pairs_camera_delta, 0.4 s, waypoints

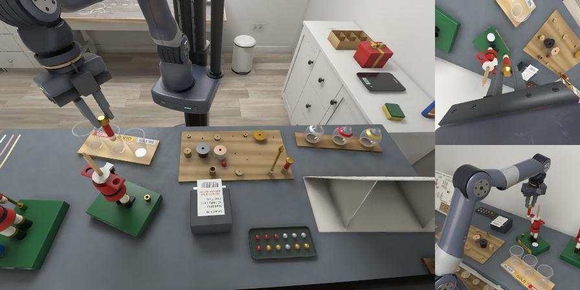R -257 -61 466, 11 68 73, 59 -63 50, 23. Base. Camera 667, 3 -61 -79

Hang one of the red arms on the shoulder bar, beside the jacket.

position x=-50 y=+64 z=-27 rotation rx=-0.3 ry=-0.1 rz=+0.2 grip=-23 | base forward=+0 left=+0 turn_left=+0.0
